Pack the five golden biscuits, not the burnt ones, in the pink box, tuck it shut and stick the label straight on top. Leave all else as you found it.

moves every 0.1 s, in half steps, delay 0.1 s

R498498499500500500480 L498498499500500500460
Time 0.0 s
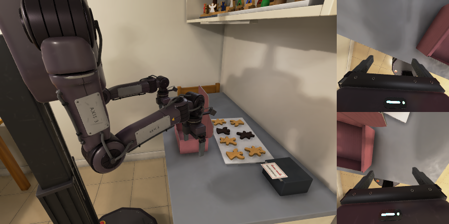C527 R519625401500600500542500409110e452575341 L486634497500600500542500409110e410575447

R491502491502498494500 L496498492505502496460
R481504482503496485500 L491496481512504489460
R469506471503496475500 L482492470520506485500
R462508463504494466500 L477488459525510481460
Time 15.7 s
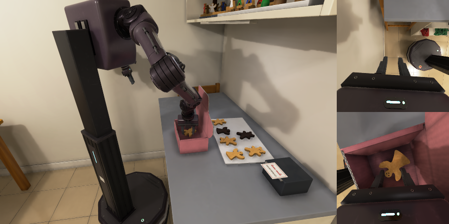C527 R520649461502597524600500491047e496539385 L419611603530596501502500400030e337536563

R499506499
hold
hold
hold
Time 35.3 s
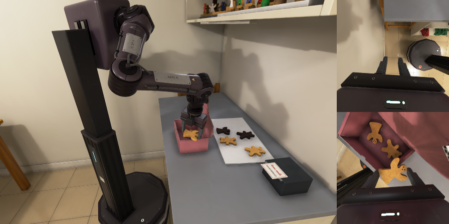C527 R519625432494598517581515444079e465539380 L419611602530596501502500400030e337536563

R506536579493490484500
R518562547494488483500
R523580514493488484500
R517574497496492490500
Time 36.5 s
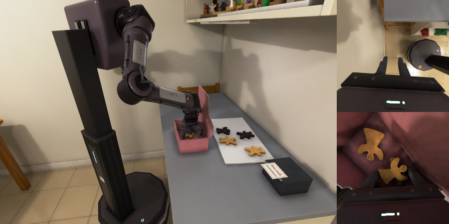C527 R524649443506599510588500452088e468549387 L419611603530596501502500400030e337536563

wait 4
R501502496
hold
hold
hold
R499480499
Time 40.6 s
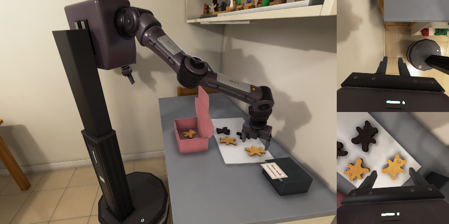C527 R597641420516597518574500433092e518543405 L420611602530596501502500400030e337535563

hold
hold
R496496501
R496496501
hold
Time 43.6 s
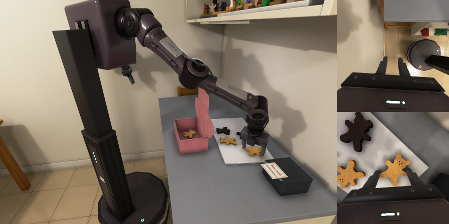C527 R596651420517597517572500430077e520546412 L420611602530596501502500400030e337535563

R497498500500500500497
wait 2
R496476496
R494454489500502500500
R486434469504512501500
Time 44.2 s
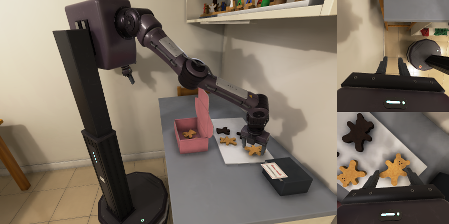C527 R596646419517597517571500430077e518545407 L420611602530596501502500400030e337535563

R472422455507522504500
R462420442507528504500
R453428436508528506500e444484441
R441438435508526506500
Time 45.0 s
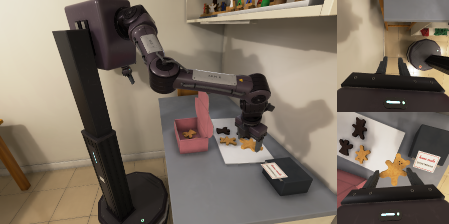C527 R572619395517596521543512410077e488539382 L420611602530596501502500400030e337536563

R391478487503510503500
R390486503
R391494515501502501500
R395500531501500501500
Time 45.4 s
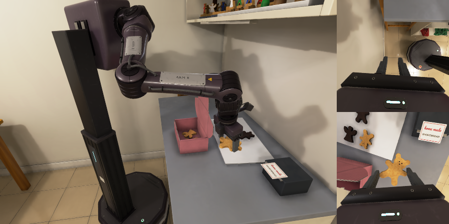C527 R551616394517596521538513409077e470540380 L419611602530596501502500400030e337536563

R400506544501496501500
R408510555500492500500
R418514568500490500500
R433518581500486497500
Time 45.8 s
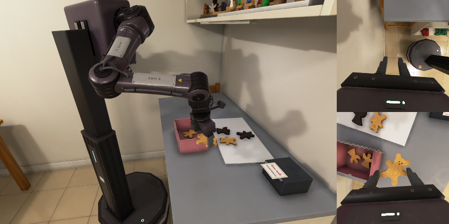C527 R528618407515596521543513410077e445540386 L419611602530596501502500400030e337536563

R448522589500482497500e455518537
R463526596497480497500
R477528602497478497500
R490532600496474496500
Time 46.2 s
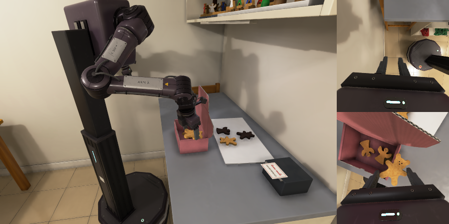C527 R519623429515597522556510418077e438545393 L419611603530595501502500400030e337536563

R498536600496470496500
R506540596494466494500
R510544589494464494500
R513548581496464493500
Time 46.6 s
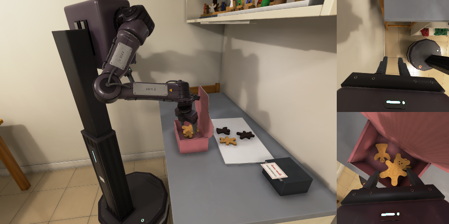C527 R520632451513597521575504434077e446553397 L419611603530595501502500400030e337536563

R513554569496466493500
R510554550496480496500
R507550533499494499500
R503544517
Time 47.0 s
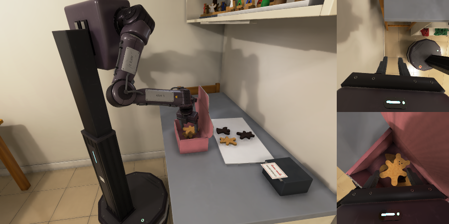C527 R522643462513597520585500447077e453558399 L419611603530596501502500400030e337536563

R500534506501500499509
R500516500
R501504499
hold
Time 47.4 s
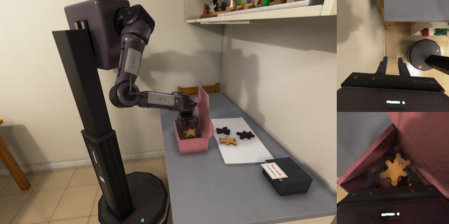C527 R522649464513597520585500447077e455560401 L419611603530595501502500400030e337536563

hold
hold
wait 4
R501500496
hold
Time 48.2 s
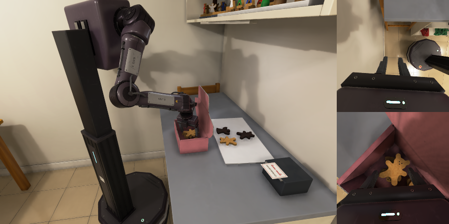C527 R522649464513597520585500447086e455560401 L419611603530595501502500400030e337536563

hold
hold
R500484494
R499466490
R496448476
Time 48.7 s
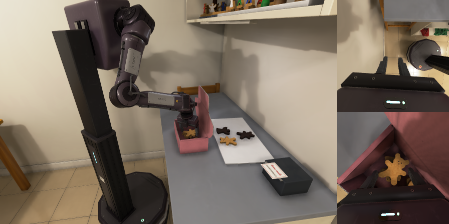C527 R523647463513597520585500447086e454559400 L419611603530596501502500400030e337536563

R494436458
R493436434497506503500
R494444415496514504514
R499456402494516503500
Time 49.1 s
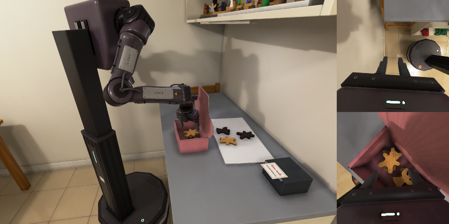C527 R522633452513597519583500444086e449553396 L419611603530595501502500400030e337536563

R503464398494514503500
R509472398494512503500
R517480398494510503500
R527488397496508501500
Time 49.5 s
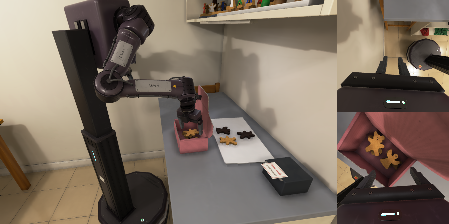C527 R523626430513598513577498436100e447546390 L419611603530595501502500400030e337536563

R537496398
R550502408499500501500
R561508417499498501500
R574514427499496501500
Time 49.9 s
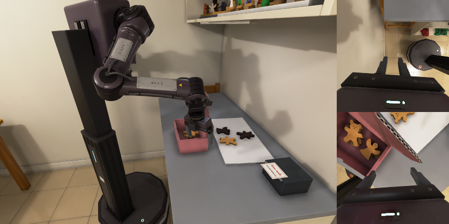C527 R530625412512599512575498434100e451543386 L419611603530595501502500400030e337536563

R581520439499492501500
R589524459500488500500
R592526476501486499500
R591528506501484499500
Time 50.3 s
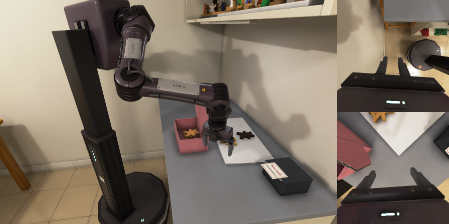C527 R551630398510599513580499440100e476543383 L420611602530596501502500400030e337536563

R583528535504482499500e592514527
R566522564504478499500e575516533
R547516584506474497500
R528512596507472496500
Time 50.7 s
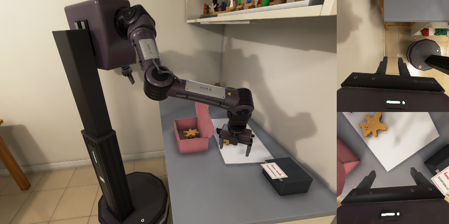C527 R567636406509598517587501451100e490546388 L420611602530596501502500400030e337536563

R517510602507472496500
R510508600504480496500
R504510595
R500512576
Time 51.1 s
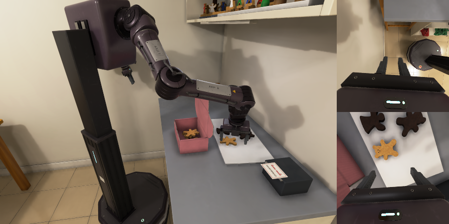C527 R572639430508597523595500469100e499550396 L420611602530596501502500400030e337536563

R499512552
R497508525
hold
hold
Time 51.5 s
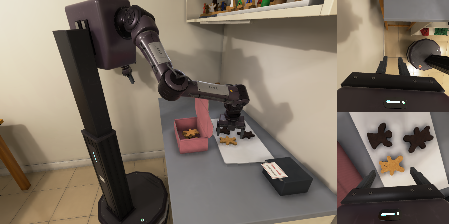C527 R572641440508597522595500469100e500552399 L420611603530596501502500400030e337536563

hold
hold
hold
R497514500
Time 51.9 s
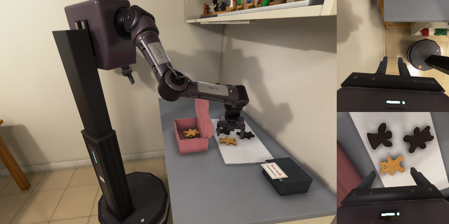C527 R572641440508597523595500469100e500552399 L419611602530596501502500400030e337536563

R496530499
R497532497
R499528499500498500500
R499526499
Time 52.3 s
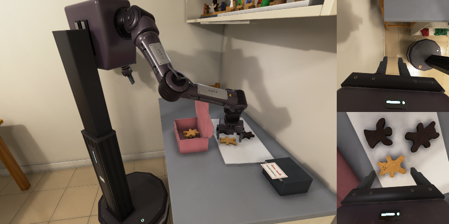C527 R572648440507597523595500470100e501554401 L420611602530596501502500400030e337536563

R499522499
R499512499
hold
hold
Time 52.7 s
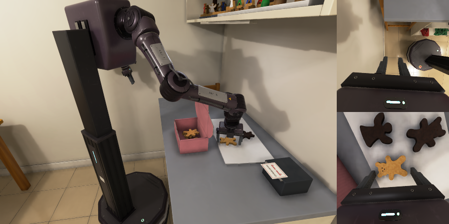C527 R572651440507597523595500470100e502555402 L420611602530596501502500400030e337536563

R496498499500500500497
hold
R499498499
hold
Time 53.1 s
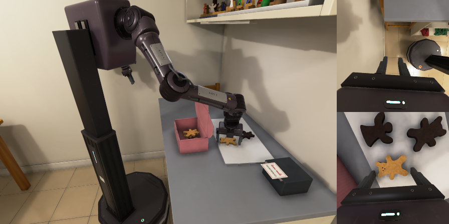C527 R572651440507597523595500470100e501555402 L419611602530596501502500400030e337536563

hold
R499498499500500500497
hold
R499498499500500500497
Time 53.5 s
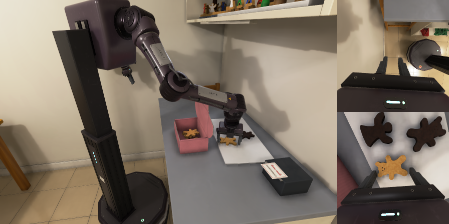C527 R572651440507597523595500470094e502554402 L420611602530596501502500400030e337536563

hold
R497498500501500499497
hold
R499500499500500500497
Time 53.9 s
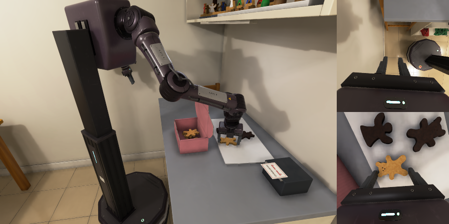C527 R572651440508597523595500470088e501554402 L420611602530596501502500400030e337536563

hold
R500498500500500500497
hold
hold
hold
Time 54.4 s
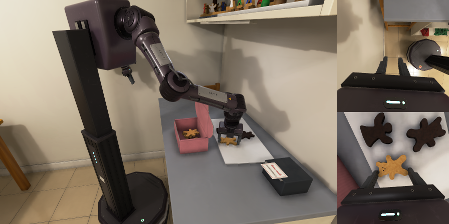C527 R572651440507597523595500470085e502554402 L420611602530596501502500400030e337536563

R499498499500500500497
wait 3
R497498500
hold
hold
R497498500
hold
hold
R497478494
R499456484
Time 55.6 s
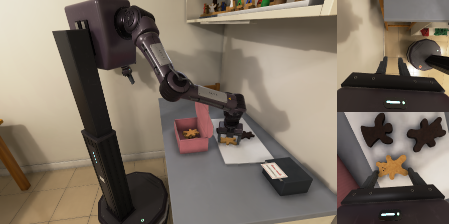C527 R572651440507597523595500470085e501554402 L420611602530596501502500400030e337536563

R499444459500502500500e489482472
R496444434500504500500e483478466
R492456412501516504500
R487474400500528508500
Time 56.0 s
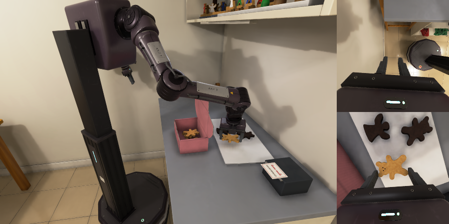C527 R572639429508597523594500467085e497549394 L420611602530596501502500400030e337535563

R480488395499532510500
R473494397499530510500
R455496401499528507500
R439494414499526504500
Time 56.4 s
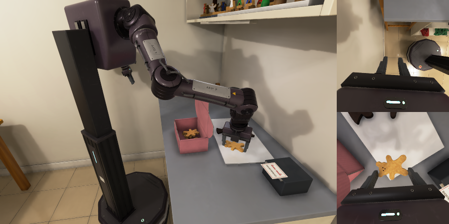C527 R568637409506598521585506448085e494546390 L420611602530596501502500400030e337536563

R417486439499524504500
R402478467499520504500
R398474497500514503500
R400470521500512500500e393502503
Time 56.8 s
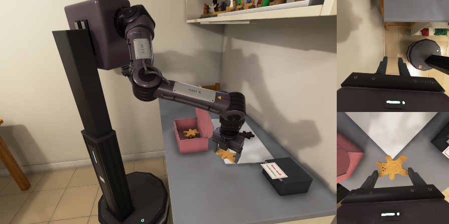C527 R548633395506598519573508432085e471544383 L419611602530596501502500400030e337536563

R407472542500508500500
R414474558499506499500
R425478572500502497500
R438482585501498496500
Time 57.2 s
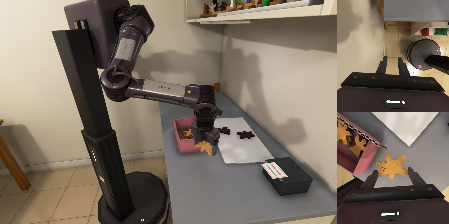C527 R530628403508598518569507428085e454544385 L419611602530596501502500400030e337536563

R453488595501494496500
R467494600500492494500
R484502606500488492500
R496510606501486493500
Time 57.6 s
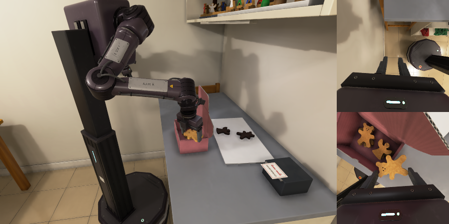C527 R519625427512598518573504431085e441546393 L419611603530595501502500400030e337536563

R504520603501486493500e507540535
R510530600500488494500
R514542593500494497500
R515554581
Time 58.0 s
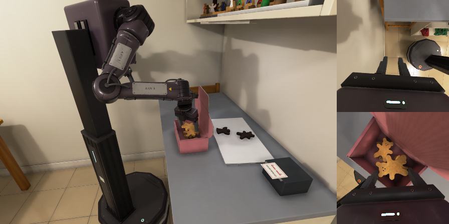C527 R520630451514597519579500439085e444556400 L419611603530596501502500400030e337536563

R513558558
R508556534
R504546516
R501534504501500499509
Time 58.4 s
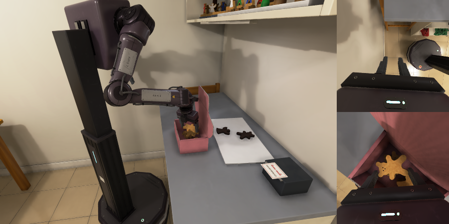C527 R523643462514597519579500439085e450560404 L419611603530596501502500400030e337536563

R500518500
hold
R500500497
hold
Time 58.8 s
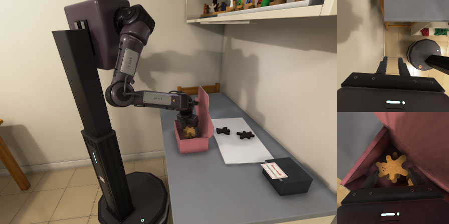C527 R523646463515597519579500439093e450560403 L419611603530595501502500400030e337536563

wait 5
R500500497
hold
hold
R500486497
R500472497
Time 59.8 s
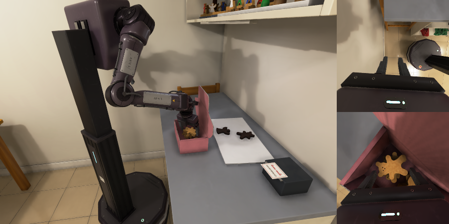C527 R523646463515597519579500439094e450560403 L419611603530595501502500400030e337536563

R497458497
R493448496500496497500
R486438494501488490500
R476434496504482484460
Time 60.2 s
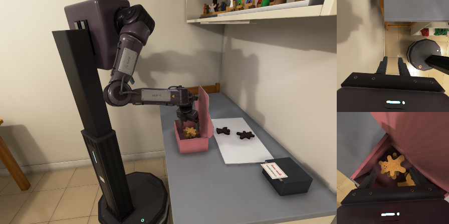C527 R522636462516597520580498441094e446557401 L419611603530596501502500400030e337536563

R462442507507476490460
R450458521510472501460
R462478535511474508500
R477494542511478511500
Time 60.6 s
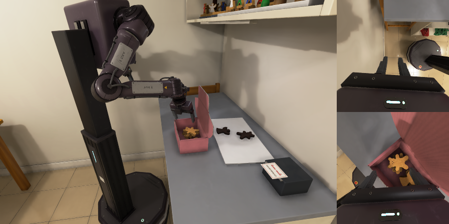C527 R513625465516594528590498456092e443551397 L419611602530595501502500400030e337536563

R487502535510482513460
R493502521506488511460
R496500510504494507500
hold
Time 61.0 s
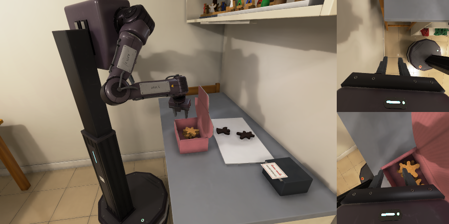C527 R511625473505593535594507467054e450556398 L420611603530596500502500400030e337536563

hold
hold
hold
hold
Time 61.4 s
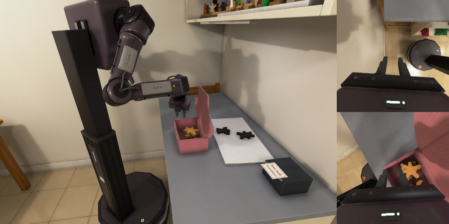C527 R510625473504593536594508468030e450556398 L419611603530595501502500400030e337536563

hold
B500499494
B499497484
B497494473
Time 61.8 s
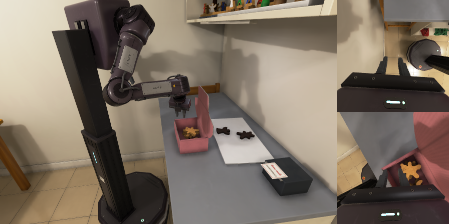C527 R510625472504593536594508467030e450556398 L420611603530595500501500400030e338536564

B496492462
B496490452
B495489444
B494487437
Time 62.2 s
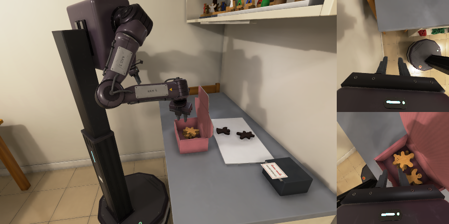C527 R512625458508593535590508457030e444556391 L437611598530595497490500401030e351536568

B493486431
B493486427
B493485424
B493485423
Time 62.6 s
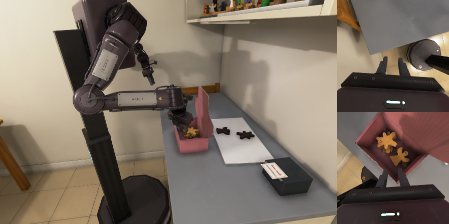C527 R510625429516593532577508437030e426556378 L470611582528595490467500406030e383536574

B492485424
B492486427
B493486432
B494487437
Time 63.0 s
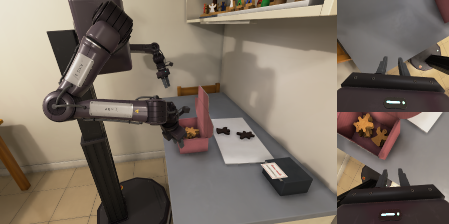C527 R502625401523593528560508421030e408556372 L498611560525596484446500416030e411536572

B495489445
B496491453
B497493463
B498495473
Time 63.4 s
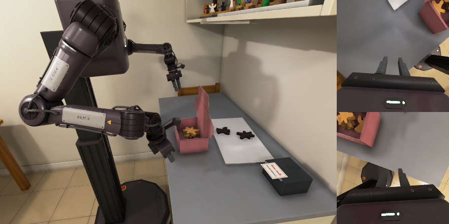C527 R492625383528593523547508412030e396556370 L514611540522596480433500426030e429536567

B499497484
hold
hold
R516502508502496492500 L488486496494502494500 B500500500
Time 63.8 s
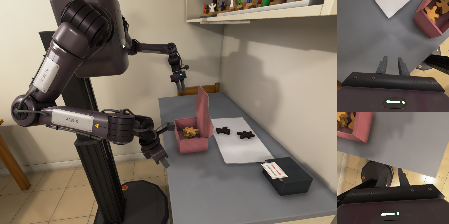C527 R489625379529593522543508410030e394556370 L518611535521596479430500429030e432536566

R536504516504492484500 L478472488486506490500
R548506522506486480500 L470460480480510486500
R558508526506482476500 L470450474478514482500e442456512
R566508530506478476500 L474442466476516480500e442482498
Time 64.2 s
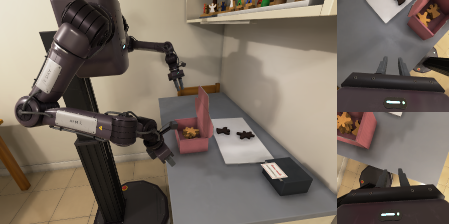C527 R498626383537588528551505414030e397559370 L513604533527590467426498433030e422526570

R572506534506474478500 L482436458474518480500
R572502534504470480500 L502434448476520482500
R568498534504468484500 L526440440478522482500
R560496530504470488500 L544462438480522484500e542514502
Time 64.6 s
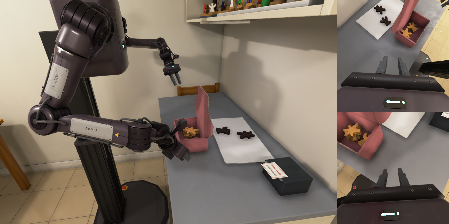C527 R514627391544581540568499427030e410565366 L512591523534578447417498445030e417527569

R548494526502474492500 L550490442486522488500e560524500
R542492526502474494500 L552508446488522490500e570546488
R542488526504472494500 L548534450490524492500e578564471
R542484526504468496500 L546556452492528494500
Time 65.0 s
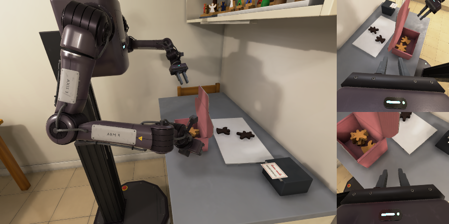C527 R525626398539577550582496443030e426569361 L523590510530568433408501460030e432537566

R540480526504466498500 L542566454496532498500
R540476524504466498500 L538570458500534500500e610526459
R536472522506464500500e598484465 L528558468502528502500e594502469
R530468518506464502500e600472459 L518540482502520502500e572492478
